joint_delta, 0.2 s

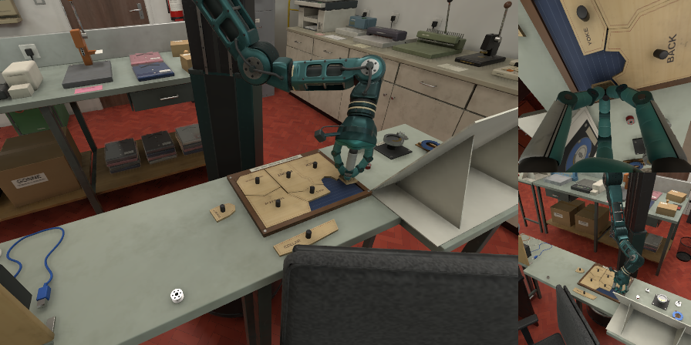R joints -90 29 67 -40 -95 -93, 150 457 41, 0 0 -100, -100 2 0, 6, tips 0 -9 152, 11 6 152, -11 6 152. Torso joints 777. Base. Camera 750 432 463, -75 -28 -60, -33 94 -3

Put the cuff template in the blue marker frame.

R504500491501509503494t500513493i484491490m517490489 B500500500
